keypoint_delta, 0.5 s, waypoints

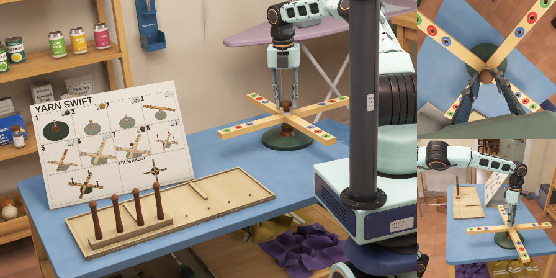R 178 724 1878, 0 100 1, 98 0 -19, 36. Camera 1677, -4 40 91, 100 9 0

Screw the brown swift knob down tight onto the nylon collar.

R499499500544500505456501492
